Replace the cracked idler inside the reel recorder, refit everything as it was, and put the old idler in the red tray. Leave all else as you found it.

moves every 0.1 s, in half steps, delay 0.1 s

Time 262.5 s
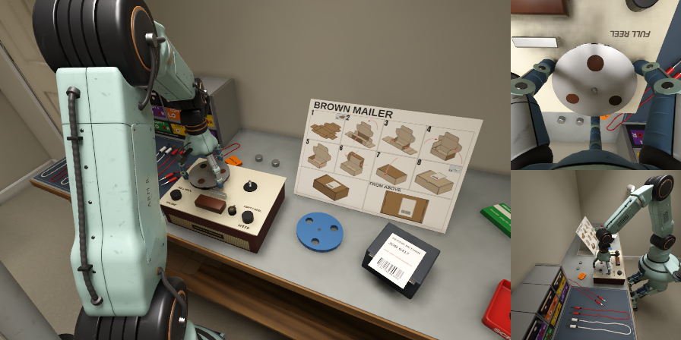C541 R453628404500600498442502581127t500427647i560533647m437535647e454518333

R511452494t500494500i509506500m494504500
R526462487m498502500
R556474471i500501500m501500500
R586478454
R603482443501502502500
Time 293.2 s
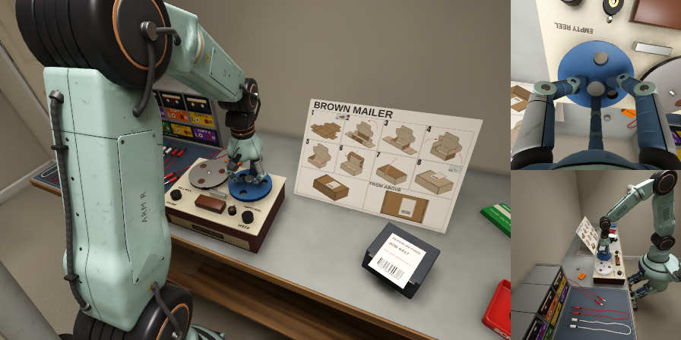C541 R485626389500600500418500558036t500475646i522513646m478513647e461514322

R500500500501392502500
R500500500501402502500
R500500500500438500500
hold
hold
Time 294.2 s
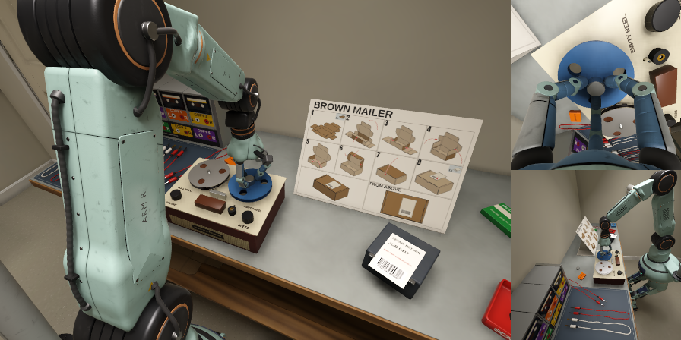C541 R485626389500600500401500486028t500478647i520512646m482511646e461514322

R500500500500520500500t500505500i497498500m504498500
R500500500500532500500t500501500i497498501m499500500
R502500499500562500500t500504499i497498499m505496498
R500500500500592500500t500512494i486493493m515490492
R500500500499604498500t500519490i478488486m523486485
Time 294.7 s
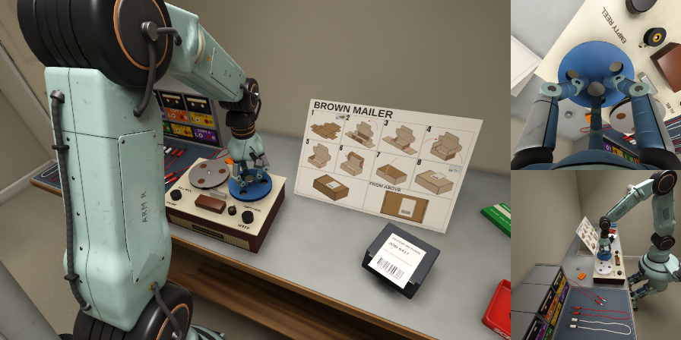C541 R486626389500600500406500533023t500481647i518509646m484511647e461514322

R500500500499606498500t500522488i475487483m526483481
R500498500502606499500t500520489i475488484m525483482
R500498500502608499500t500520489
R500498500500608500500i475489485m524483483
R500496500500608500500
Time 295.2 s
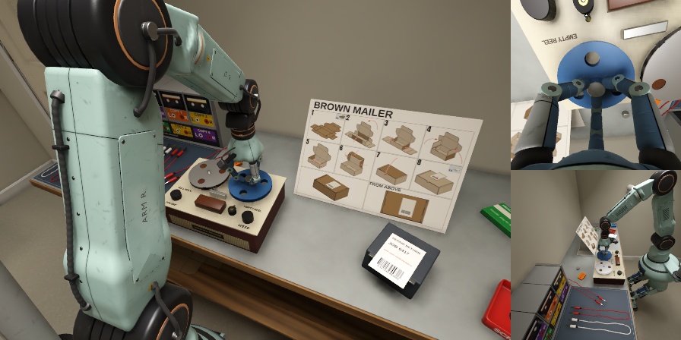C541 R486626389500600500477500597021t500482646i517509645m485510646e461514322

R500496500500606500500
R498496501500606500500
R500496500500606500500
R500496500499608498500
R500496500499606498500
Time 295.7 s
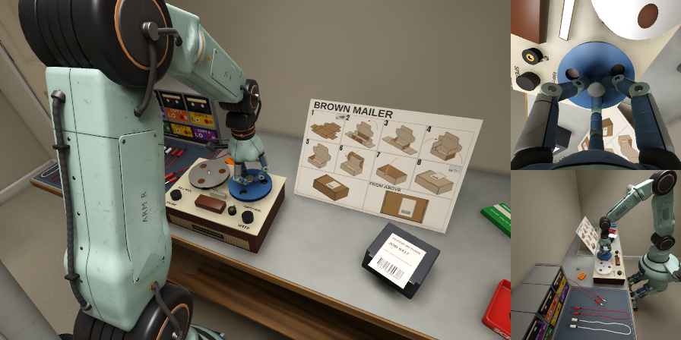C541 R485626389500600500569500572021t500482646i517509645m485510646e461514323

R501496502502608499500
R500498500502608499500
R500496500499608498500i475490485m524482483
R501496502499608498500
R500498500502608499500
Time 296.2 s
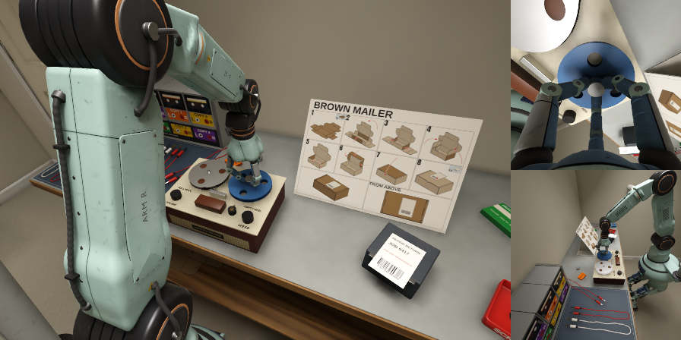C541 R485626389500600499598500480021t500482646i516509645m484510646e461514323

R502496499502606499500
R502496499500608500500
R500498500499606498500
R500496500499608498500
R500496500499608498500
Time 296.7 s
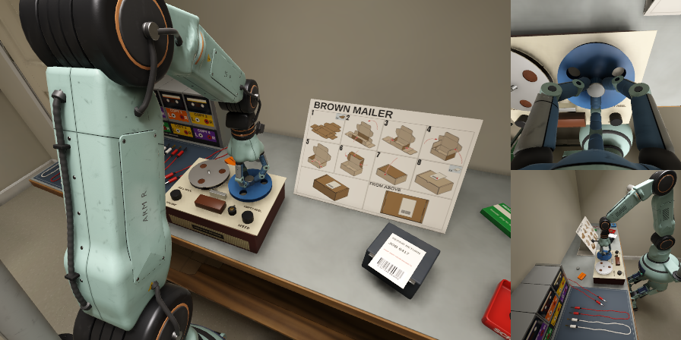C541 R486626389500600500536500407021t500482646i516510645m483509646e462514323

R499498498500598500500
R499496498500564500500
R499496498500524500500
hold
Rt500514493i483493491m519486488
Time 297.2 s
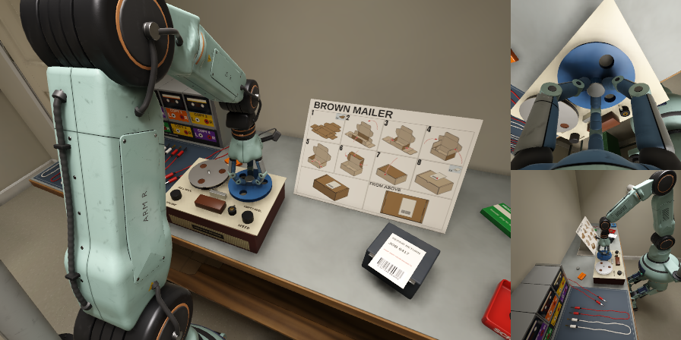C541 R486626389500600500489500401021t500482646i516510645m483509646e462514322

Rt500511495i487494493m515489491
R500496500500496500500t500504498i495498498m506496497
R500498500500490500500t500499500i501500500m499501500
R500498500500480500500t500497500i502501500m498501500
R500498500500464500500t500496500i504502500m496502500
R500500500500434500500t500495500i505503500m496503500
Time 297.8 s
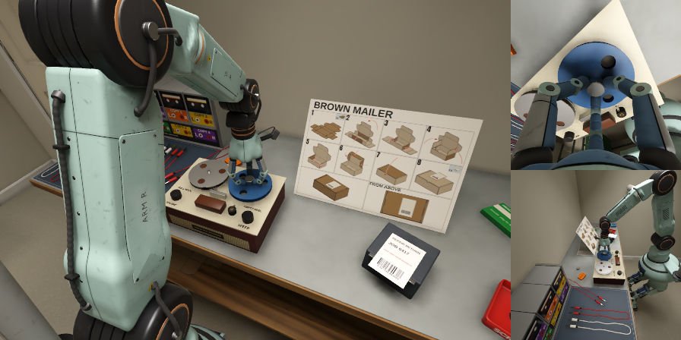C541 R486626389500600500505500400028t500478646i518511646m481511647e461514322

R500500500500406500500
R500500500500394500500i502501501
R500500500500394500500
R499500498501394502500
R500500500500392503500
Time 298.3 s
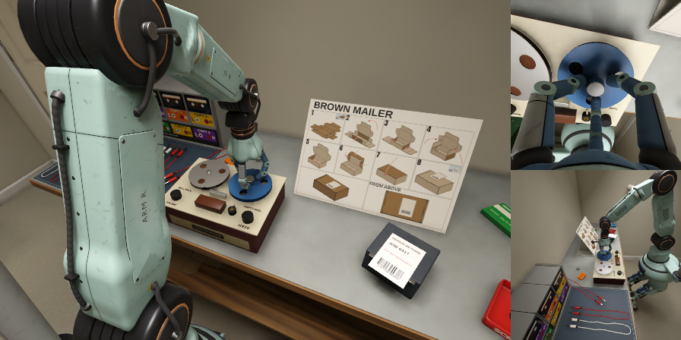C541 R485626389500600500584500446036t500474646i522514647m477513647e461514322

R500500500500392500500
R500500500500392500500
R500500500500394500500
R500500500500392503500
R500500500500394503500
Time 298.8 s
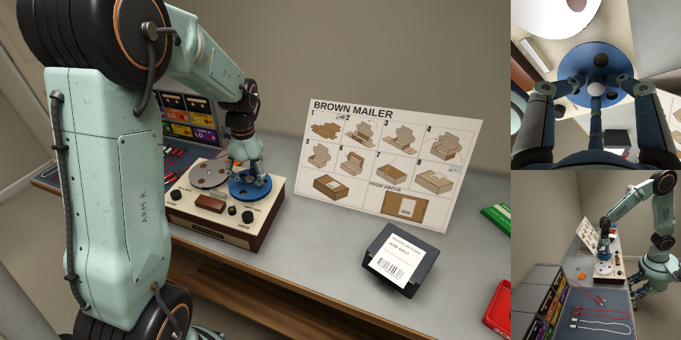C541 R485626389500600500591500542036t500474646i522513647m477513647e461514322

R500500500500392500500
R500500500500392500500
R500500500500392500500
R500500500501394502500
R500500500500392503500
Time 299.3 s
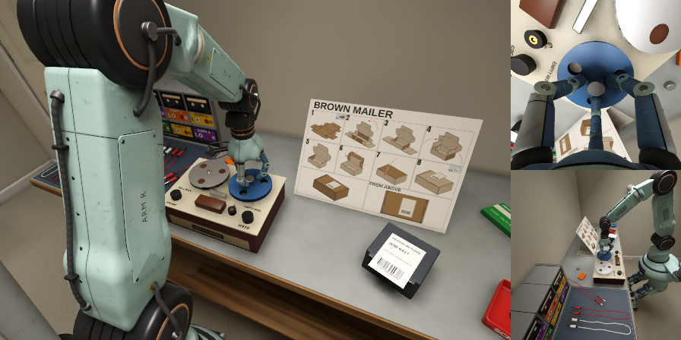C541 R485626389500600500512500599036t500474646i522513647m477513647e461514322

R500500500500390500500
R500500500500394500500
R500500500500392500500
R500500500500394500500
R500500500500392500500
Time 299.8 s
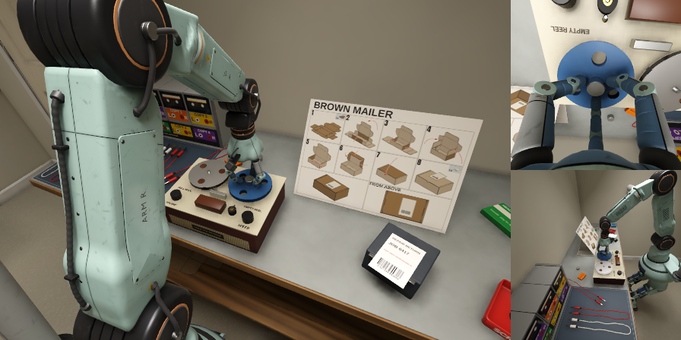C541 R485626389500600500422500563036t500474646i522513647m477513647e461514322

R500500500500392500500
R500500500498394501500
R500500500498392501500
R500500500501390502500
R500500500501400502500
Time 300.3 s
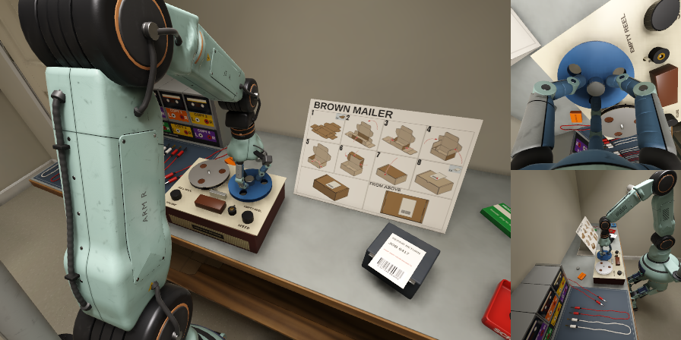C541 R485626389500600500406500467036t500474646i522513647m477513647e461514322

R500500500500436500500
R500500500500478500500
hold
hold
R500500500500502500500t500505500i496497500m505497500
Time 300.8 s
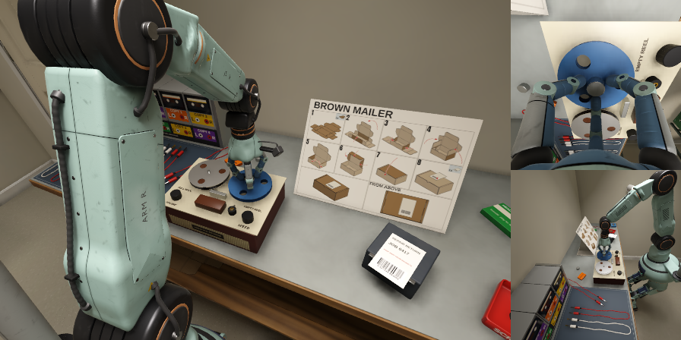C541 R485626389500600500418500442036t500474646i522513647m477513647e461514322

R500500500500504500500
R500500500500506500500t500505500i496497500m505497500
R500500500500510500500t500505500i495497500m505497500
R500500500500520500500t500499500i495497500m503498500
R500500500500534500500t500504498i495497497m506496497
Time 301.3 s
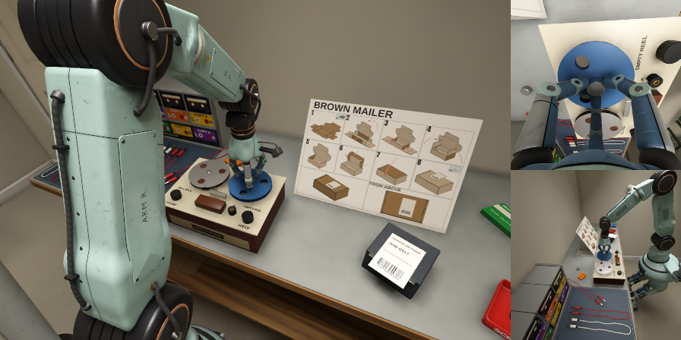C541 R485626389500600500413500450025t500479647i518510648m482511648e461514322

R500500500500562500500t500512494i485492491m516490491
R501500502499590498500t500520490i476488484m524485483
R500500500499604498500t500521489i474487483m526484482
R500498500502606499500
R500496500502606499500i474487483m524484483
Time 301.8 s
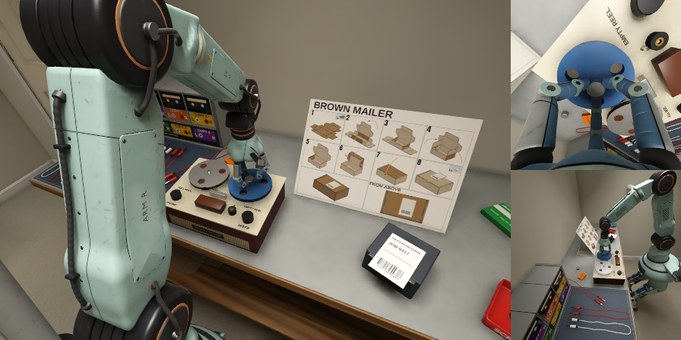C541 R485626389500600500404500528021t500481646i517509646m485510646e461514322

R500496500500606500500
R500498500500606500500
R500498500500608500500
R500496500500608500500
R500496500500608500500
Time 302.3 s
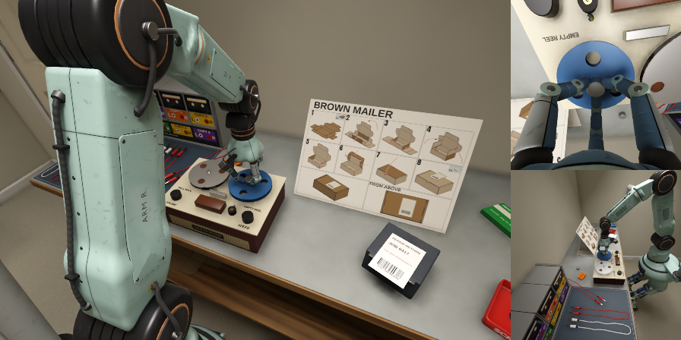C541 R486626389500600500472500596021t500481646i517509646m485510646e461514322

R500496500499608498500
R500496500499606498500
R500496500500606500500
R500496500500606500500
R500496500500608500500m523483484
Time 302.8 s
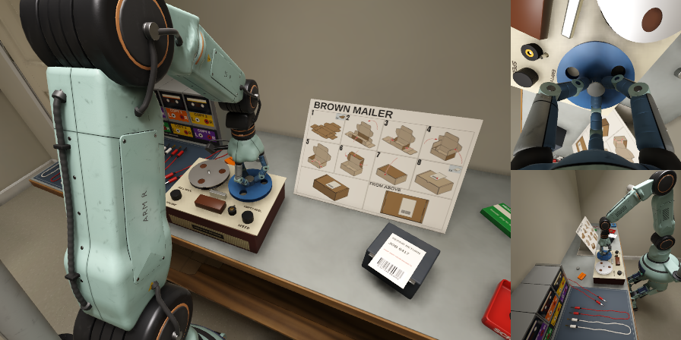C541 R486626389500600500565500576021t500481646i517509646m485510646e462514323

R500496500502608499500
R500496500500606497500
R500496500499606498500
R500496500500606500500
R500496500502608499500
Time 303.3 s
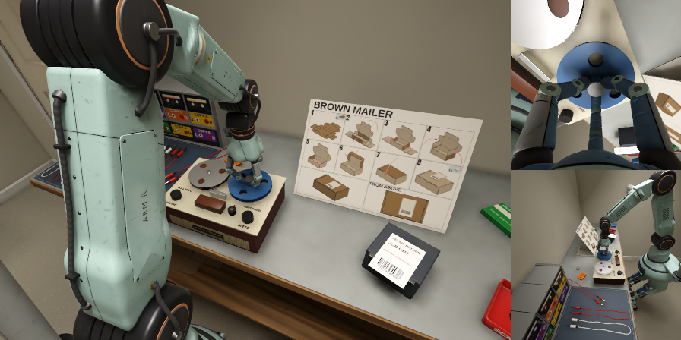C541 R486627389500600500599500486021t500481646i517508646m485510646e462514323

R500496500502608499500
R500496500500606500500
R500496500500606500500
R500496500499598498500i474488484
R500496500499562498500i473491484m522480484
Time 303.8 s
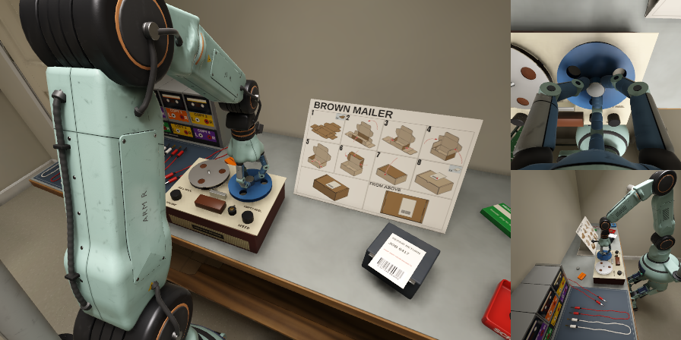C541 R485627389500600500543500410021t500481646i518506646m487512646e461514323

R501496502500522500500i471493484m520479484
Rm519477484
hold
Rt500515493i479492489m517484488
R500498500t500505498i492498497m505493497
R500500500t500499500i501501500m499500500
Rt500497500i502502500m497501500
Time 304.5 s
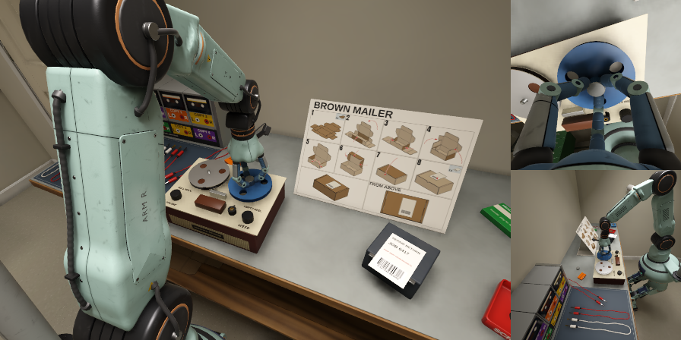C541 R485627389500600500534500406023t500481646i519505646m487514646e462514323

R502494499t500495500i504503500m496502500
R500474500t500491500i506507500m490502500
R500458503500498500500t500493500i505507500m490501500
R500466510500482500500i503505500m493500500
R503482523500460500500m497499500
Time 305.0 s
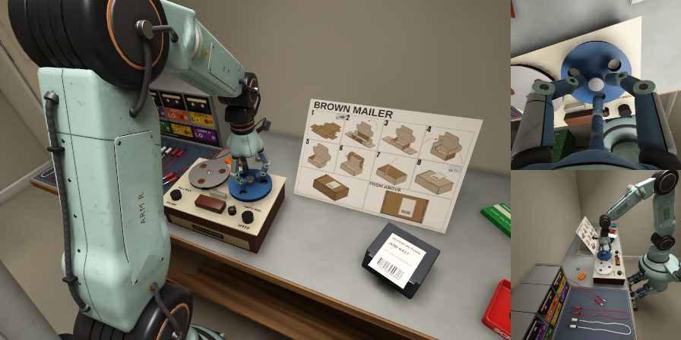C541 R486620389500600500536500407040t500471646i525512646m477516646e461513320

R504498540500432500500i500501500
R507506553500408500500
R507512561500396500500
R507514561501392502500i500501500
R507516561501392502500
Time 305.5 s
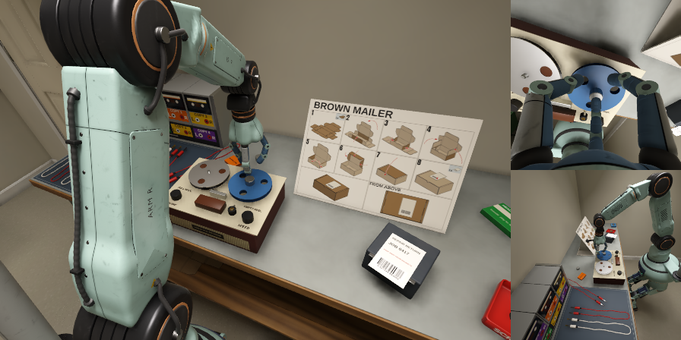C541 R487621402500600500591500457042t500471646i525514646m475515646e464519331

R507516561501394502500
R506518562500392500500
R506520559500394500500
R506520559501394502500
R506522559501394502500
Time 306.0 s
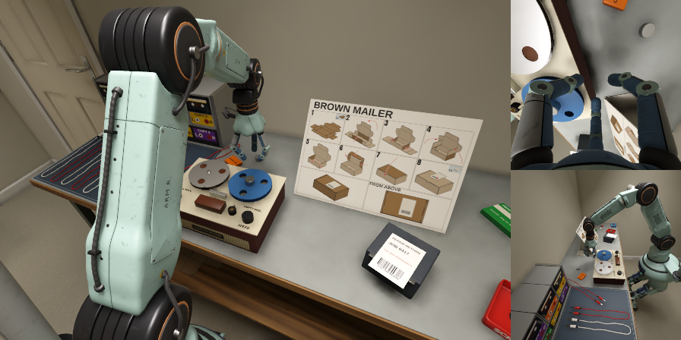C541 R488625419500600499584500554042t500471646i525515646m475515646e467528345

R507524561501394502500
R506524559501394502500
R507526561503392500500
R506530559503394500500
R506534559500396500500
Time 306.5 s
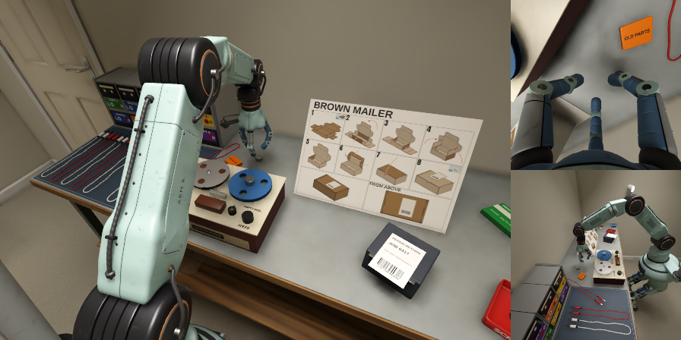C541 R490632435500600500500500600042t500471646i525515646m475515646e469542358

R505536557500400500500
R505540547501416502500
R503542536503436500500
R502538519502462499500
R501530507500484500500
